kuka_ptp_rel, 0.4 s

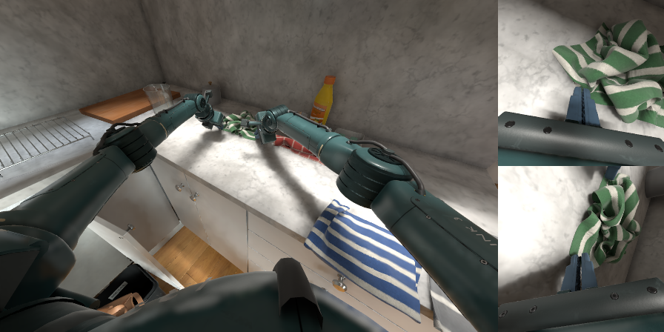R joints 81 -12 -83 27 71 -42 -79, 715 108 940, 60 38 -70, 60 37 71, 5. L joints 78 22 -66 29 75 -49 -11, 771 295 929, 64 -14 -76, -22 -97 -1, 2. Torso joints 377. Base. Head 12 42. Camera 110 17 1312, 73 15 -67, 21 -98 0

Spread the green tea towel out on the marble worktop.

R: PTP_REL {A1 -0.02, A2 0.36, A3 -0.15, A4 0.73, A5 -0.30, A6 0.04, A7 0.54}
R: GRIP(2.7)
L: GRIP(2.9)
